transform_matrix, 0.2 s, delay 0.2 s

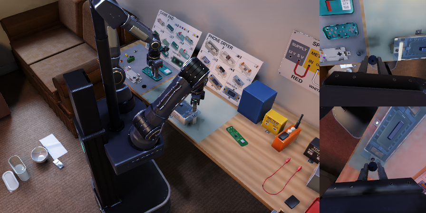R 392 -102 907, 0 0 -100, 62 79 0, 25. L 329 238 929, 0 1 -100, 3 -100 -1, 25. Base. Camera -296 -962 2010, 34 62 -71, 88 -48 0
right matrix: -0.787 0.617 0.000 0.392 0.617 0.787 0.002 -0.102 0.001 0.001 -1.000 0.907; gripper: 0.025
left matrix: 1.000 0.027 0.000 0.329 0.027 -1.000 0.009 0.238 0.000 -0.009 -1.000 0.929; gripper: 0.025
base: 0.000 0.000 0.000

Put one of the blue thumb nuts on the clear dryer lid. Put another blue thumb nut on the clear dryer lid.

right matrix: -0.787 0.617 0.001 0.392 0.617 0.787 0.002 -0.102 0.000 0.002 -1.000 0.907; gripper: 0.000
left matrix: 0.951 0.308 0.000 0.341 0.308 -0.951 -0.001 0.154 0.000 0.001 -1.000 0.923; gripper: 0.000
